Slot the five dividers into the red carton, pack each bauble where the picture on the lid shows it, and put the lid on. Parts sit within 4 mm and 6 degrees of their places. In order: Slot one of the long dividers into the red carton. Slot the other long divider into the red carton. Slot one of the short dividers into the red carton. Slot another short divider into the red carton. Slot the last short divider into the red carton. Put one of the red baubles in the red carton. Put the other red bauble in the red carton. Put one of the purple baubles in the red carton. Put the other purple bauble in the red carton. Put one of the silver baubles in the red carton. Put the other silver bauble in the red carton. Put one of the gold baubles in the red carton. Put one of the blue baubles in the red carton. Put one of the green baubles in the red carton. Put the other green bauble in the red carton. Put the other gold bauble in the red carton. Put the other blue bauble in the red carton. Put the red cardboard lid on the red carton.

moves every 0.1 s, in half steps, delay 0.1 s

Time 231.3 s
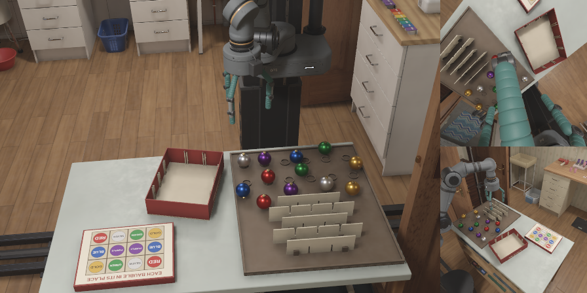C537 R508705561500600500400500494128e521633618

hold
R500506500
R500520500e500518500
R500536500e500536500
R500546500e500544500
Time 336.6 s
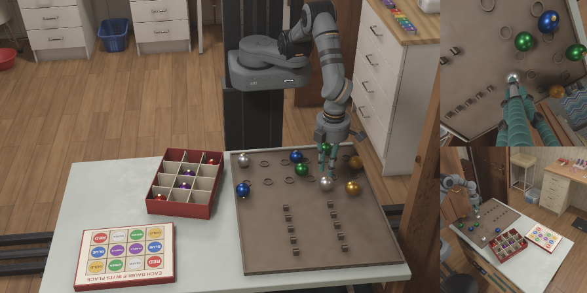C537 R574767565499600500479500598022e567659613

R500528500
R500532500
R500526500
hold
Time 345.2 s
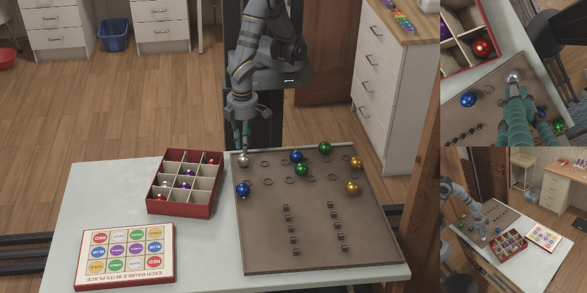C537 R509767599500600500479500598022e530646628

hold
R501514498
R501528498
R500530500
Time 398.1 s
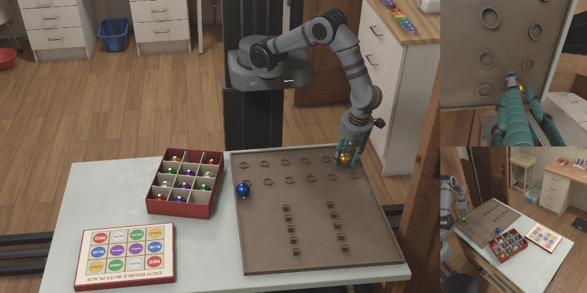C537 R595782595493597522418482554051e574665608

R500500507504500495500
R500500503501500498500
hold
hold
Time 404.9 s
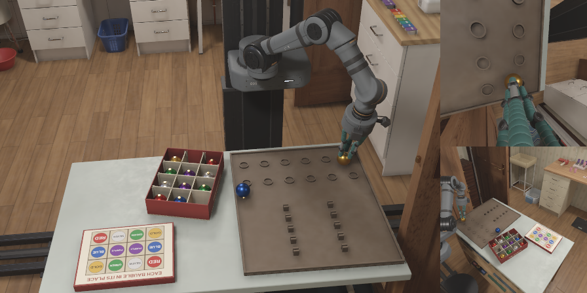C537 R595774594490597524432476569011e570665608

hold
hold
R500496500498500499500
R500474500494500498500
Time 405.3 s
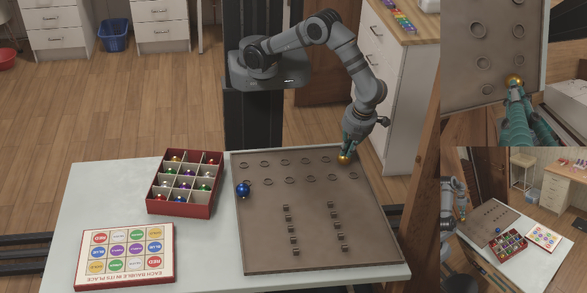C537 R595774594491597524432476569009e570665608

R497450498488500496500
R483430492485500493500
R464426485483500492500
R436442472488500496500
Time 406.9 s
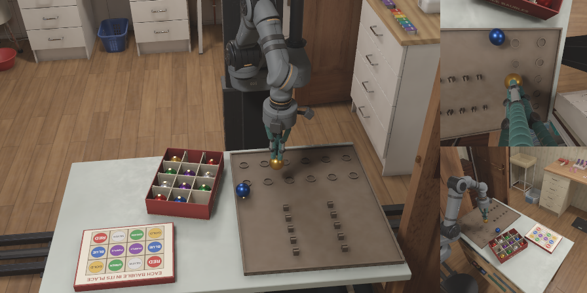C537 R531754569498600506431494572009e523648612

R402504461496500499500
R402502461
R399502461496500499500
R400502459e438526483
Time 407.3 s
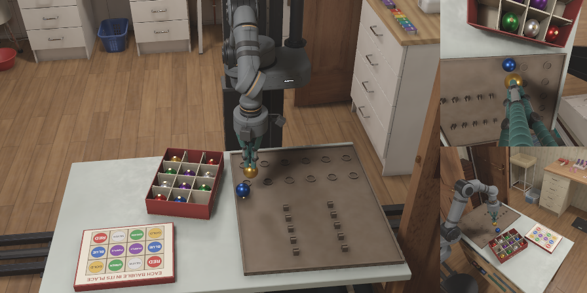C537 R510755560499600504431496572009e511651608

R400502459497500500500e439530481
R402502461496500499500
R408502463
R417502467
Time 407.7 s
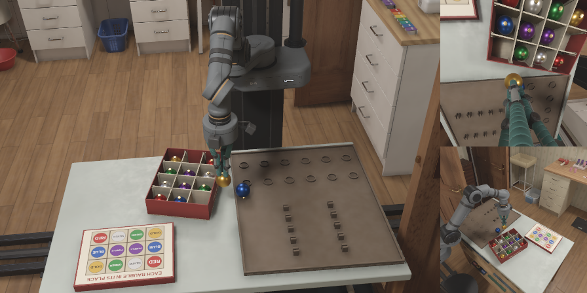C537 R489755552500600502431499572009e498657604

R429502471497500500500
R443502476496500499500
R453502482
R473500489
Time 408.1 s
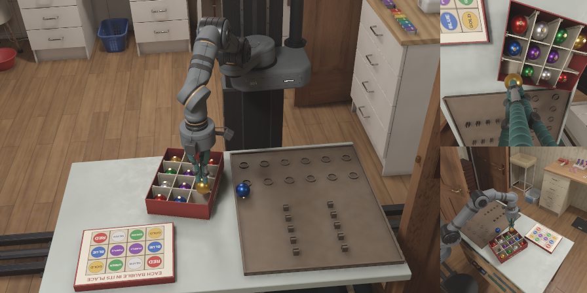C537 R474756547501600501431500572009e490663600

hold
R503500500499500502500
hold
hold
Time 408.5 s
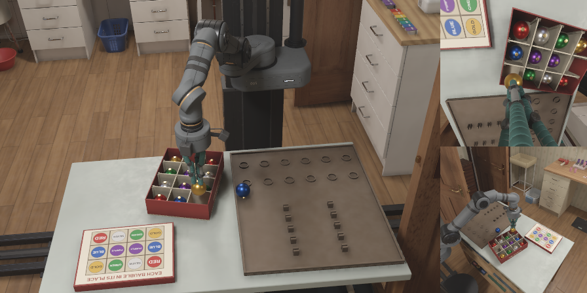C537 R472756546501600500431500572009e488665599

R498520499
R498542499
R500556500
R500558500
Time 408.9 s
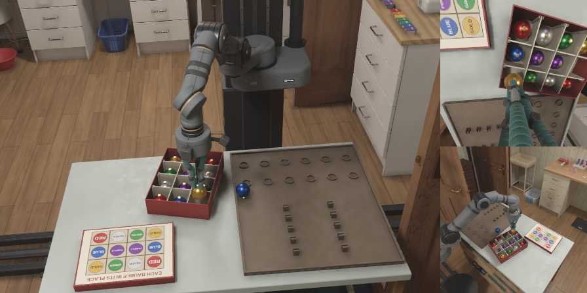C537 R472762546500600500431500572009e488666598

R500552500
R500542500
R500530500
R500520500
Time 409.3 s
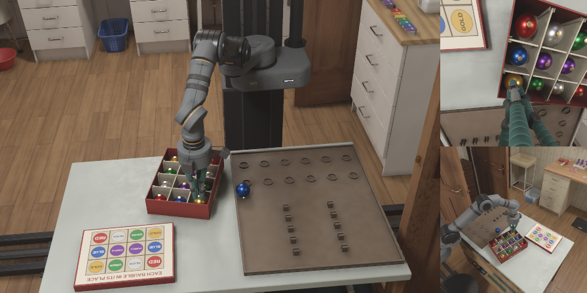C537 R472773546500600500431500572009e487672595

R500510500
hold
R500500500
hold
R500500500500500500513
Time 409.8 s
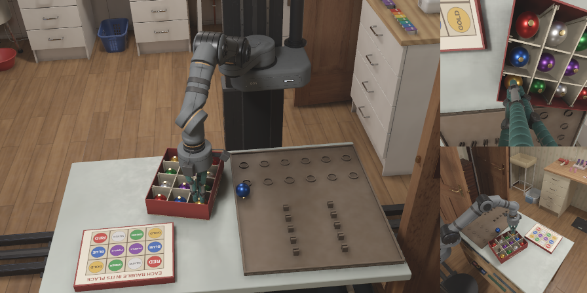C537 R472774546500600500431500572009e486672595

hold
hold
hold
R500496500
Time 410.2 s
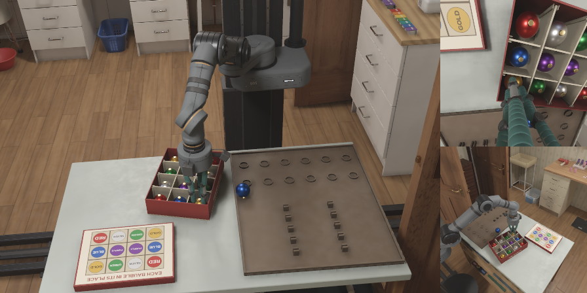C537 R472774546500600500431500572022e486672595

R500472500
R508450503
R535448517500498493500
R566460532501494486500
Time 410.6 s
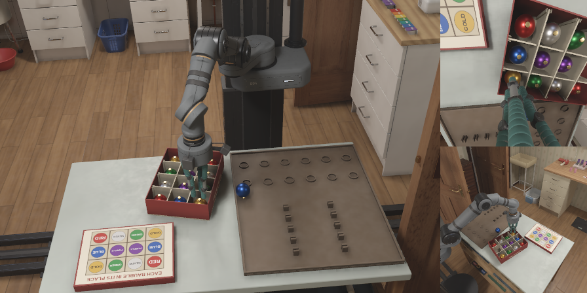C537 R473767546501600500431501572022e487669597

R585482540502490481500
R593500543501488478500
R585516540503490480500
R572524534503492482500
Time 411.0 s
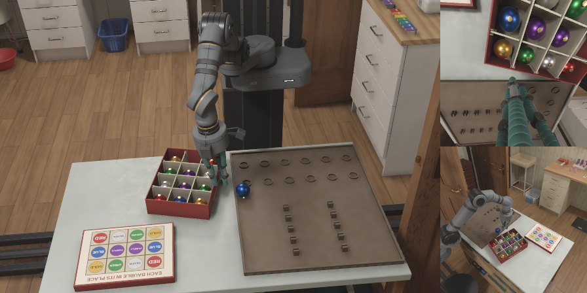C537 R491764554514599500426510567022e491661602

R557526528502494484500
R543522523501496488500
R523512513
hold
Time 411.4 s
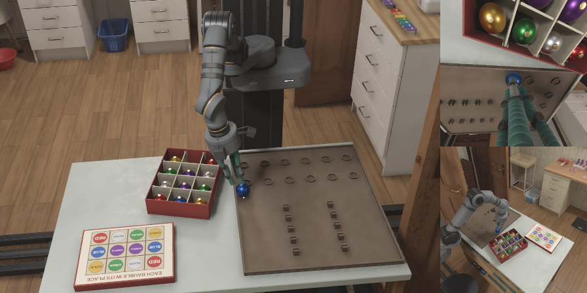C537 R503769560523597502425516564022e493660603

hold
R500500500
R500500500500500500529
hold
hold
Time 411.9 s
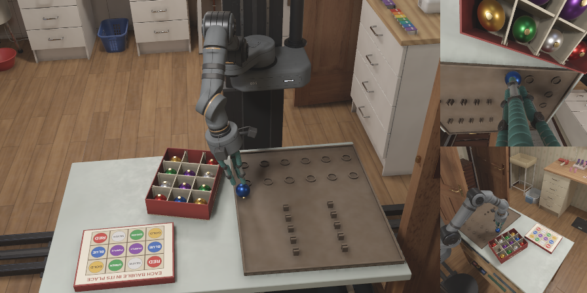C537 R503769560523597502425517564024e493660603

hold
hold
hold
R502500501501502498500
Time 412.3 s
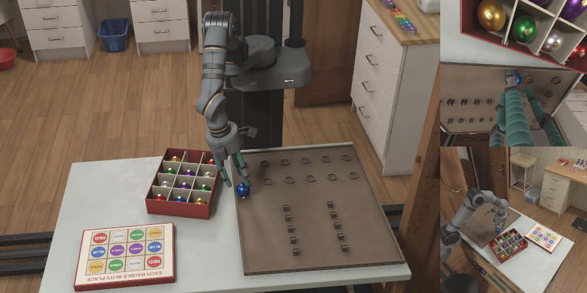C537 R503769560523597502425517564051e493660603

R503504500506512499500
R501510498512524501500
R504512498515530504500
R504514498515528504500
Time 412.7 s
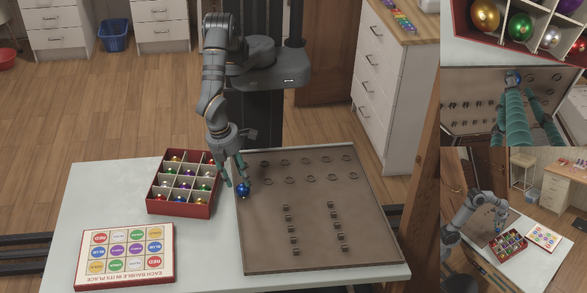C537 R503770560524597505431514571051e494662601

R507528500510518503500
R509542502504510501500
R512546504
R511540506
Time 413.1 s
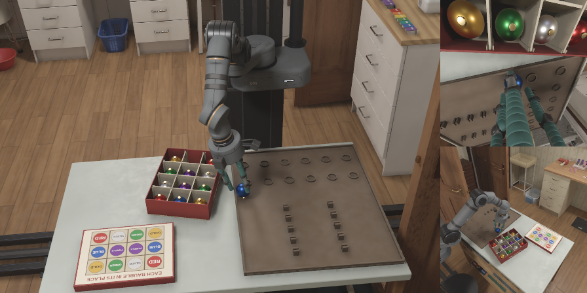C537 R505776560523597509442507582051e495666597

R515522507502498504500
R522506507505498504500
R534502511508498506500
R543504516511498506500
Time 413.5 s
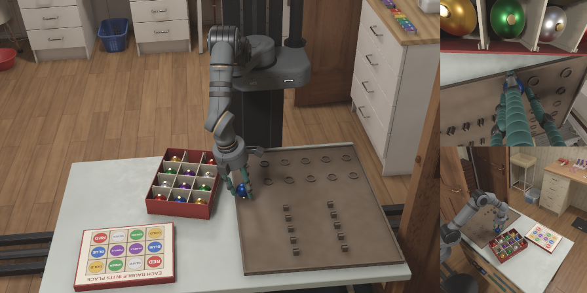C537 R507781561521597510442504582052e498668595

R549504518511498506500
R544504518511498506500
R525500524510498510500e530500500
R513498530508498513500
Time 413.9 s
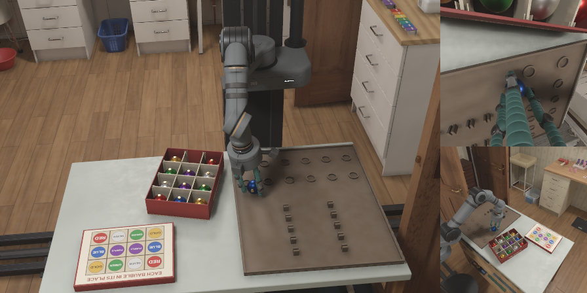C537 R517782565515597518441494581051e508668593

R505498529508498513500
R505498524506498512500
R504500518504498508500
R503500512502500507500
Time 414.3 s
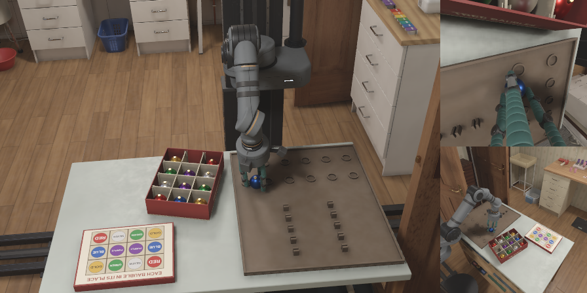C537 R518781570506597523441485580051e512667593

hold
hold
hold
R499500502500500500507
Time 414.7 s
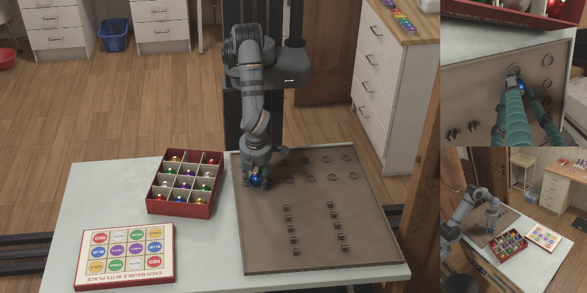C537 R518782572503597524442483579051e513667594

hold
R500500500
hold
R500496500495500496500
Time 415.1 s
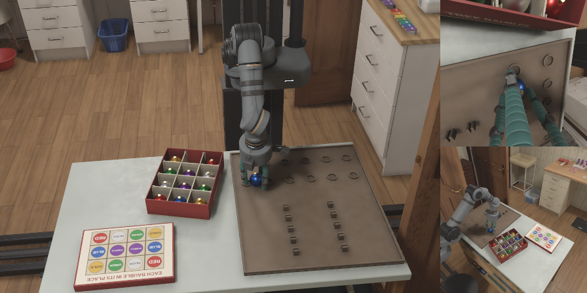C537 R518781572503597524442483579058e513666594

R498486499483500492500
R496478502470502490500
R495474506467502487500
R494474508468502489500
